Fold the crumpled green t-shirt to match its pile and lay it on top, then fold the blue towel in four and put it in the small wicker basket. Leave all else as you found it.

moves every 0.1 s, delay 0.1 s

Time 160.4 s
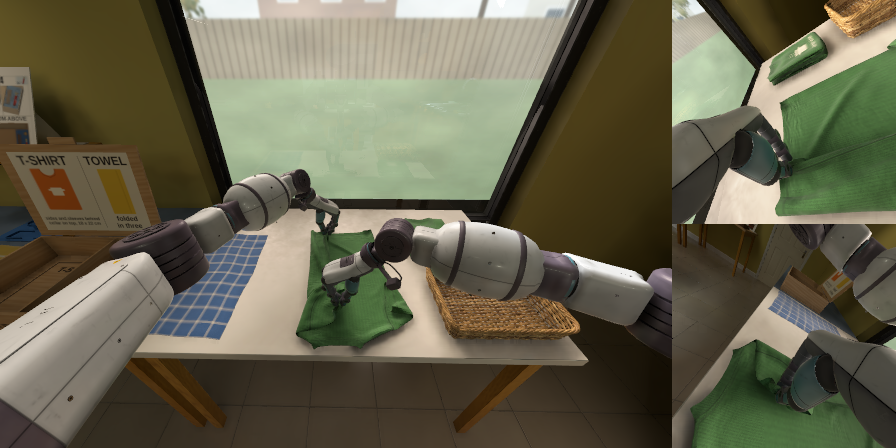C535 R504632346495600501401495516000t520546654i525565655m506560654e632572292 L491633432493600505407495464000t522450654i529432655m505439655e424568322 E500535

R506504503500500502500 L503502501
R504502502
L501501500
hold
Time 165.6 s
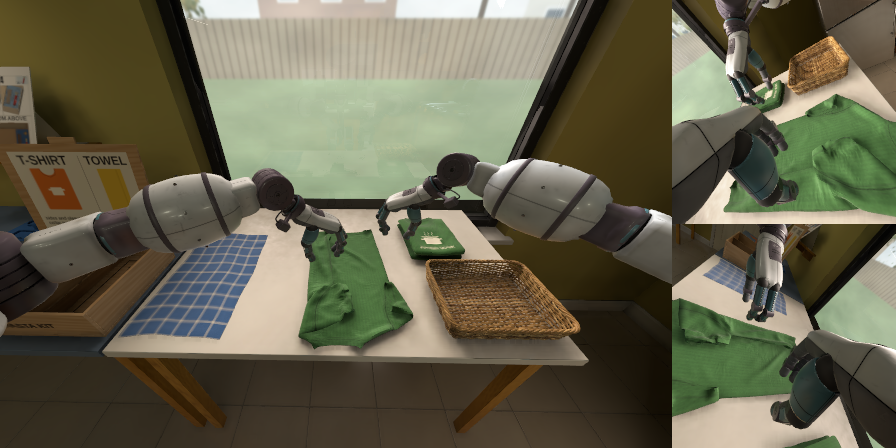C535 R549605393502600505409500542045t521525653i530591654m506591654e638555291 L493609368498600503406500465055t521479653i530404655m506404654e373559300 E500535

R498511530502500499500 L527503476499503499500
R497513530e481503517 L532503477499503499500
R496515530 L536504478499503500500
R495515531502501499500 L539505479499504500500e522502515
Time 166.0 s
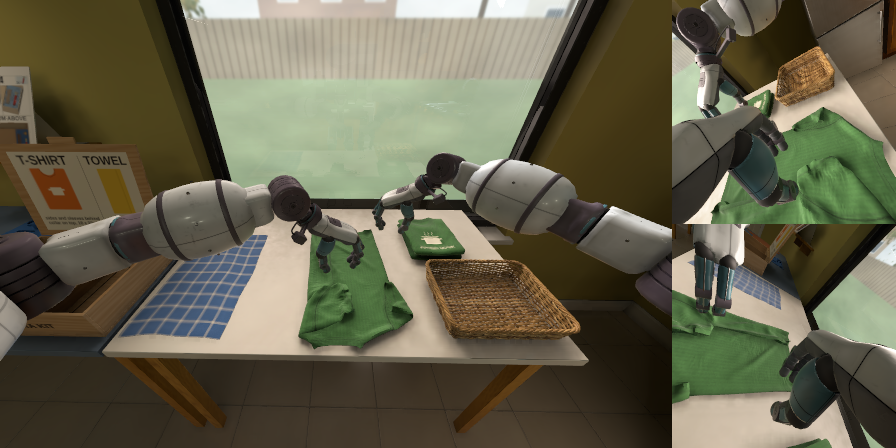C535 R548610406503600506409500542045t521525653i530591654m506591654e629558299 L507610358499600502405499469055t521479653i530404655m506404654e379562304 E500535

R493518532 L543506480499504499500e527503517
R491518533502500499500 L546505482499503499500
R489520533 L549506484499503500500
R488520532502500499500 L549507485500503500500
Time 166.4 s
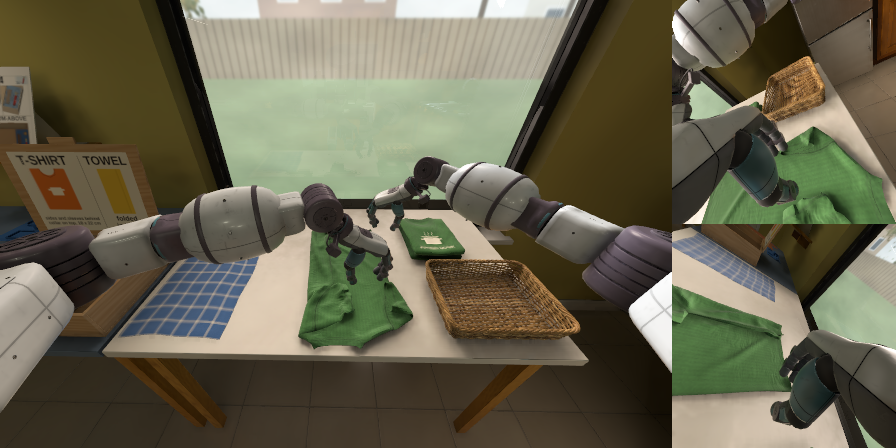C535 R545617418504600507409500542045t521525653i530591654m506591654e620560305 L523613350499600500404499473055t521479653i530404655m506404654e388563310 E500535

R488518527 L542506488500503499500e532505514
R490513519 L530504492500502499500
R494506510 L515502496
hold
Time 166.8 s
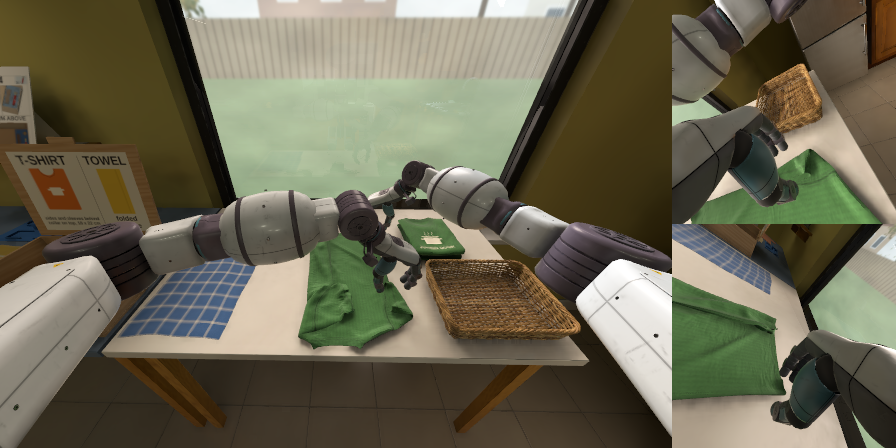C535 R540624428504600508409500542045t521525653i530591654m506591654e606564312 L539615346499600500403499477055t521479653i530404655m506404654e403565316 E500535

hold
L500499500
R501500500501500500500
hold
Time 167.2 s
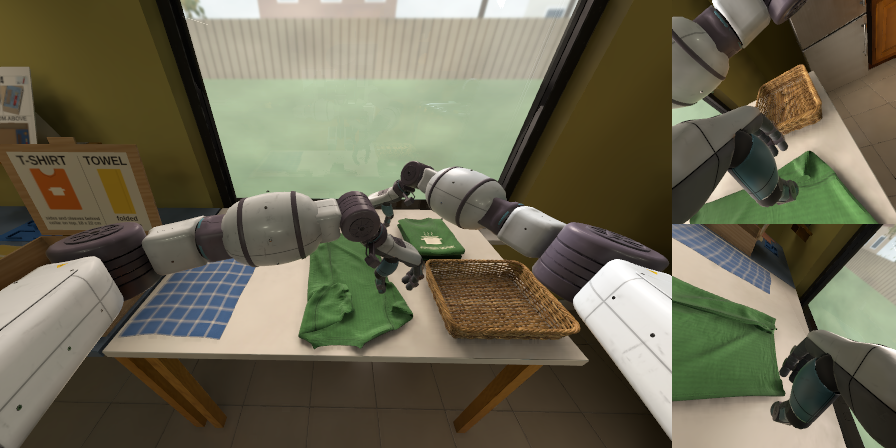C535 R540624429504599509409500542045t521525653i530591654m506591654e606564313 L540615346500600500403500477055t521479653i530404655m506404654e404565317 E500535

hold
L500500501
hold
hold
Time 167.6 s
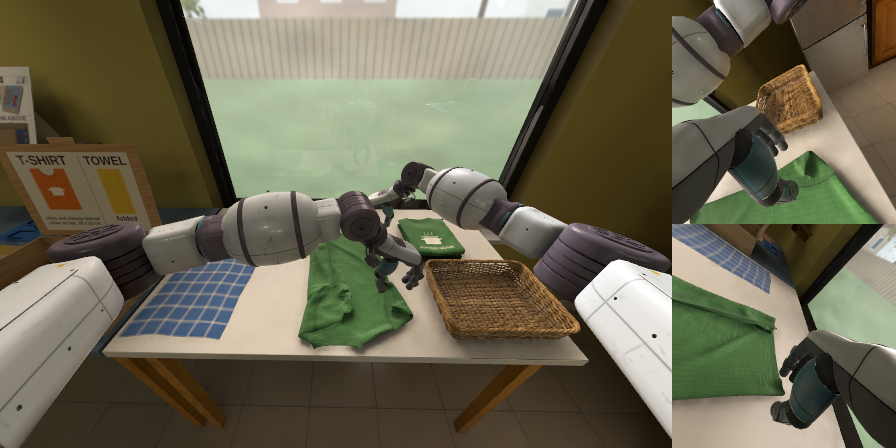C535 R540624429504599509409500542045t521525653i530591654m506591654e606564313 L540615346500600500403500477055t521479653i530404655m506404654e404565317 E500535

hold
R499503501 L506506499t500496500i500504500m500503500
R498506502499499500500 L512511498i500502500m500501500
R497510503498498501500 L517518497500499500500t501489499i500506499m500503499
R496511504498497501500 L519521497500498500500t500499500i500502500m500502500
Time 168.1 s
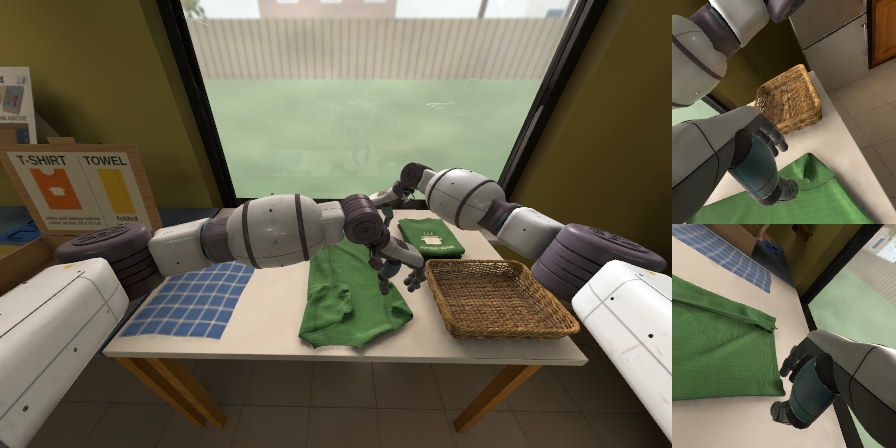C535 R539626429504600508409500541045t521525653i530591654m506591654e603565314 L543618346500600500403500477050t521476653i530407655m506406654e408568318 E500535

R496512504498497501500 L519522496500498500500t500497500i500503500
R497511503498497501500 L515520497t499504501i500499501
R499510502498498500500 L509518498i500499500m500501500e508508500
R499510501499498500500 L505516499501499500500e504506499
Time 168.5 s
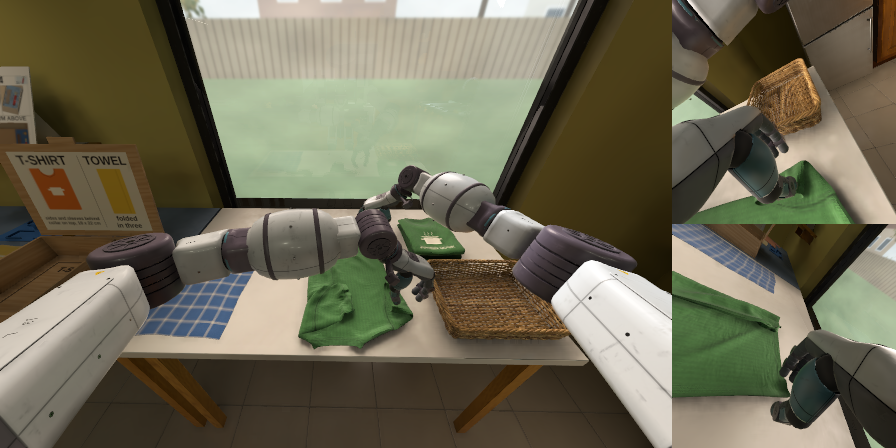C535 R538630430502600506407500537045t521525653i530591654m506591654e598567315 L550626344499600499403499475044t522473653i530409655m506407654e413573318 E500535

R500509500 L502515500t500501500e502507498
R499509500 L501516499e501508498
R500509500 L501514500
R500508500e499500500 L501512500
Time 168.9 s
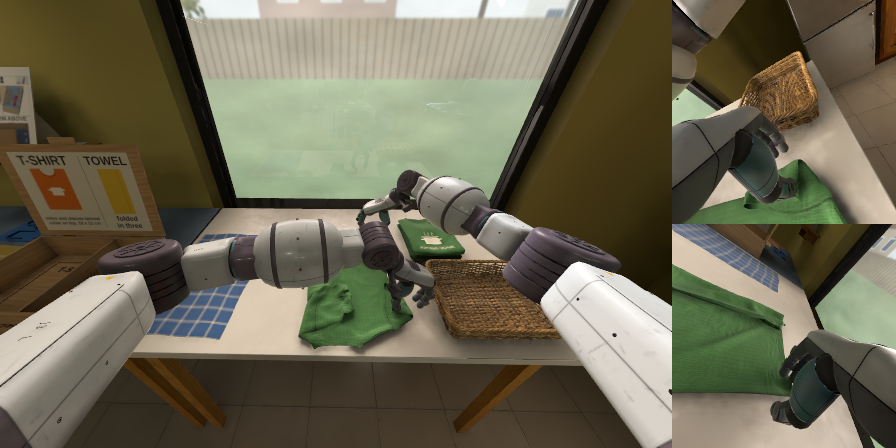C535 R538634431502600505407500536045t521525653i530591654m506591654e595569316 L551633344499600500403499474047t521476654i530408654m506408654e415576318 E500535

R501505500 L500508500
R500503500 L500506500
L500507500
hold
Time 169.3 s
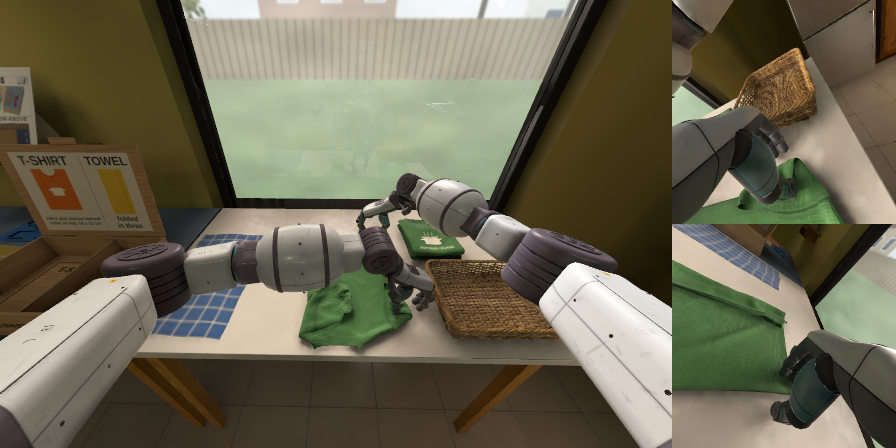C535 R538637431502600505407500536045t521525653i530591654m506591654e595570317 L552636345499600500403499474048t521476653i530408654m506408654e416577318 E500535

Lt501499500
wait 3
R501501501 Lt501499500
hold
hold
R500501501
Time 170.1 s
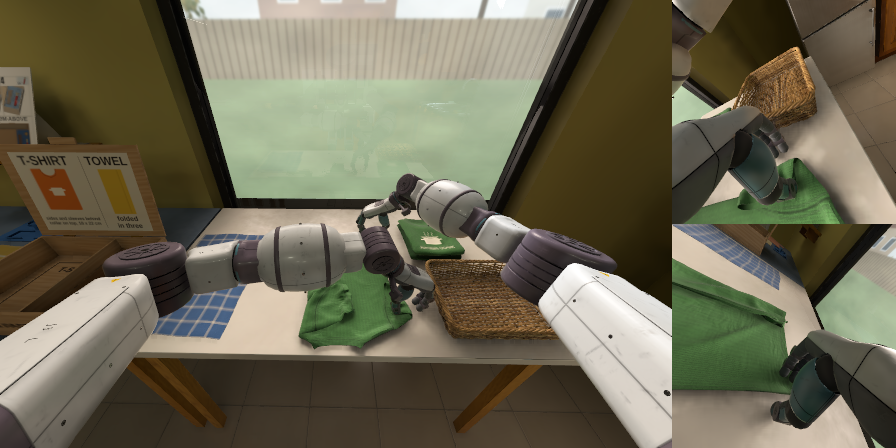C535 R538637431502600505407500536045t521525653i530591654m506591654e595570317 L552636344498600500404498474048t521476653i530408654m506408654e416577318 E500535

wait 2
Rt500504500i500497500m500497500 Lt501496500i500503500m500503500
Rt500505500i500496500m500495500 Lt500495500i500505500m500504500
Rt500505500i500496500m500495500 Lm500504500
Rt500504500i500496500m500495500 Lt501500500i500505500m500504500
Rt500503500i500496500m500495500 Lt501501500i500505500m500504500
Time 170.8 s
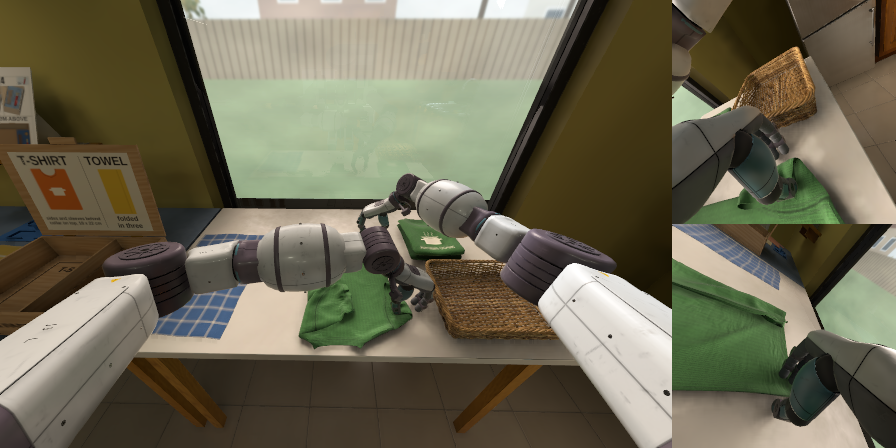C535 R538637431502600505407500536035t521530653i530587654m506585654e595570317 L552636344498600500404498474042t521475653i530413654m506413654e416577318 E500535

Rt500503500i500496500m500495500 Lm500504500
Rt500503500i500496500m500495500 Li500505500m500504500
Rt500503500i500496500m500495500 Li500505500m500504500
Rt500504500i500495500m500495500 Li500505500m500504500
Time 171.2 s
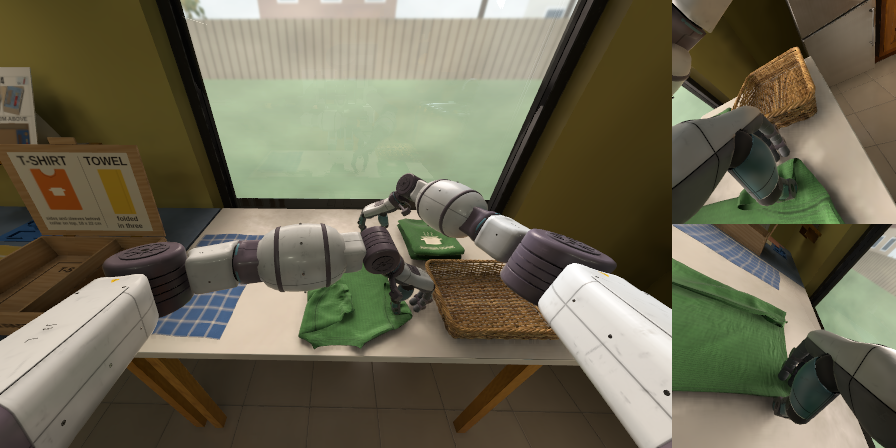C535 R538637431502600505407500536028t522533653i530582654m506580654e595570317 L552636344498600500404498474038t521476653i530418655m506417654e416577318 E500535

Ri500495500m500495500 Li500505500m500504500
Rt500504500i500495500m500495500 Li500505500m500504500
Rt500504500i500495500m500495500 Li500505500m500504500
Rt500504500i500495500m500495500 Li500505500m500504500
